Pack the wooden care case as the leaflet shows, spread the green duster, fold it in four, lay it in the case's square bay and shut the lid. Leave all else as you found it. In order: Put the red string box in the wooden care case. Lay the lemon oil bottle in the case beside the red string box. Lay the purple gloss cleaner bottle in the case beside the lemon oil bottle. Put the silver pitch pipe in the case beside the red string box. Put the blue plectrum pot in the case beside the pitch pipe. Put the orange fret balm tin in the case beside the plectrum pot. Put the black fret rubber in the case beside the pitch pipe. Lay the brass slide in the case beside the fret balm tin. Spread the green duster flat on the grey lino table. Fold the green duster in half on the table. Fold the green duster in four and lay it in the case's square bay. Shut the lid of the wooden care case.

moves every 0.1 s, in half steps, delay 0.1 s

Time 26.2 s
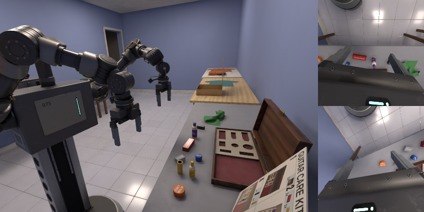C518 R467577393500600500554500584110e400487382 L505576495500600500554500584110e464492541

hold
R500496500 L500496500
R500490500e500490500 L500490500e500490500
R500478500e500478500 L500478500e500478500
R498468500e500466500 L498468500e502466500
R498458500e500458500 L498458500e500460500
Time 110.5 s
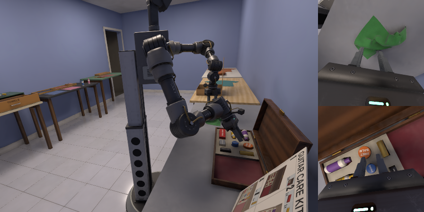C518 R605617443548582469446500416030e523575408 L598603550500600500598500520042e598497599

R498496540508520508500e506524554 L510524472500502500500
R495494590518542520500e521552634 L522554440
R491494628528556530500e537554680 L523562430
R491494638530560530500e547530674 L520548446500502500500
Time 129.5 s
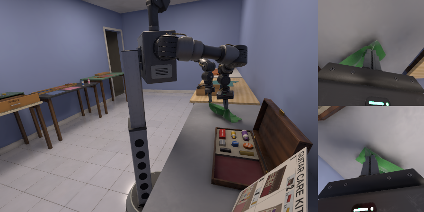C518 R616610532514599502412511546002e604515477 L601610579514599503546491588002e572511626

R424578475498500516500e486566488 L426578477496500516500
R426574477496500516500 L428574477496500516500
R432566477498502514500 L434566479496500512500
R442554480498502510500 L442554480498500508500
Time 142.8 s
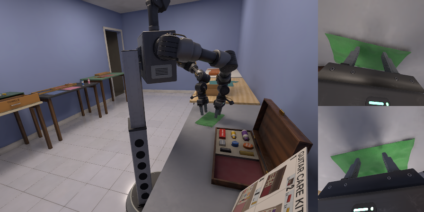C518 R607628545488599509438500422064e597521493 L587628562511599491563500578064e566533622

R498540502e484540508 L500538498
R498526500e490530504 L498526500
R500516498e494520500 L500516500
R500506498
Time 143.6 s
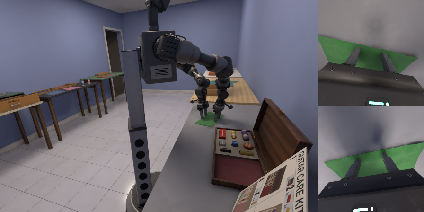C518 R607633546489599509438500422054e595526495 L587634562512599490563500578054e565536621

R502506502500500500490 L504504504500500500490
R502508502500500502490 L504504504500500500490
R502506504500500502490 L504504504500500500490
R502506504500500500490 L502504504500500500490
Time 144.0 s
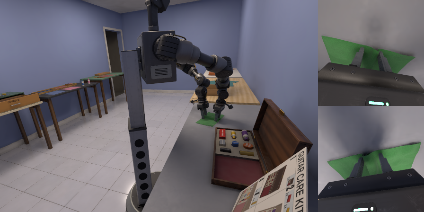C518 R607633546488599509438500422034e594527496 L587634562512599490562500578034e565536622

R502508502500500500490 L502504504500500500490
R502506502500500500490 L502504504500500500490
R502506502500500500490 L504504506500500500490
R502508502500500500490 L504504506502500500490
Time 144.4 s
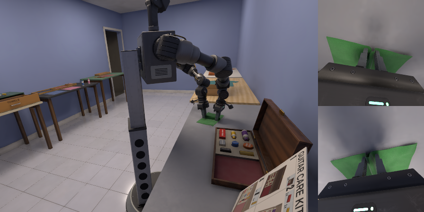C518 R608633547489599509438500422015e594527496 L588634562512599490562500578014e565536622

R502506502500500500492 L504504506502500500493
R502506502500500502493 L502504504500500502495
R500506500500500502495 L502504504
R500506500 L502504504500500500500
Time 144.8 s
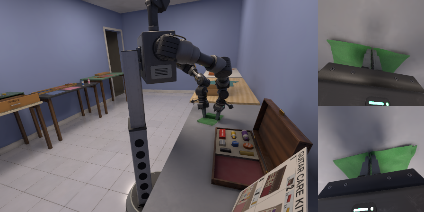C518 R608633547488599509438500422006e594527497 L588634563512599490562500578004e565536622

hold
hold
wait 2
R502496498 L502494500e508490496
R504484494500502500500 L504482498
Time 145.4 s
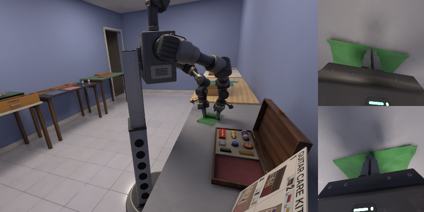C518 R608633547488599509438500422003e594527497 L588634563512599490562500578004e565536622

R508462488 L508460492502502500500
R510442482502504498500 L512440486502504500500
R512426474502506498500 L516426478502506498500
R516420468504508498500 L520422472504508498500
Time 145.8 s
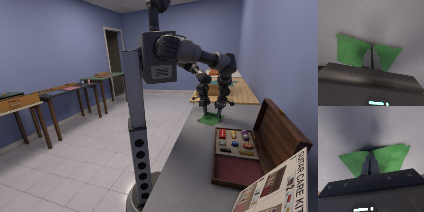C518 R610624544490599510436501423003e600519489 L591623561512599491564499577004e569529621

R522416460504510498500 L528418464504510496500
R528416452504512496500e533432424 L534416458506512496500e538436456
R532416444504514496500 L540416450506514496500e538434446
R534422436504514496500 L544422446506514496500e536434440
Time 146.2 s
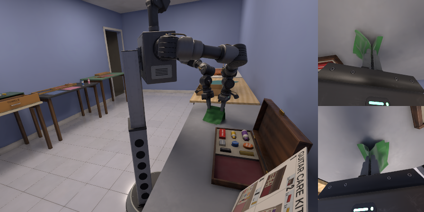C518 R615607536493599514430505429003e606507475 L597607553514599493570495571004e576518613

R537432428506516494500 L550434440506516494500e529448432
R541446422506518494500 L553446434506518494500e527446424
R545456420506520494500 L555456430506520494500e525440412
R543466422506518494500 L553464432506518492500
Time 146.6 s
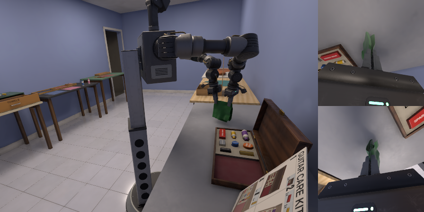C518 R623596521499598518423511438003e608498456 L607596541517598495577490562004e581507599

R536474438506516494500 L544472446506516492500
R522482458504510496500 L528482466504510496500
R510490482500506498500 L514490486502506498500
R504496496
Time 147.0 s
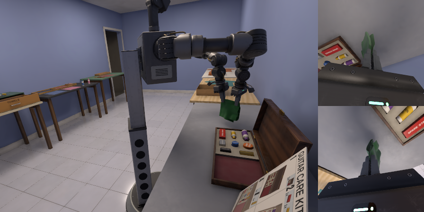C518 R628592511503598521418515444003e607496445 L613592532520598496582485556004e582502589

hold
L500500502
hold
hold
